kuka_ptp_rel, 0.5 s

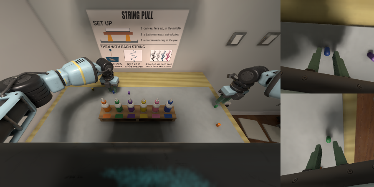R joints 116 69 -121 89 95 -70 12, 455 -493 935, 0 1 -100, 10 -100 -1, 28. L joints 93 27 -93 68 -97 79 -148, 577 198 898, 1 1 -100, -17 -98 -1, 28. Torso joints 489. Base. Head 0 50. Camera 127 0 1408, 64 0 -77, 0 -100 0

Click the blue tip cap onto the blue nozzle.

R: PTP_REL {A1 -0.03, A2 -0.03, A3 0.00, A4 -0.06, A5 0.03, A6 0.02, A7 -0.04}
L: PTP_REL {A1 -0.81, A2 -0.23, A3 -0.10, A4 -0.85, A5 -0.14, A6 -0.94, A7 -0.60}
L: GRIP(0.0)
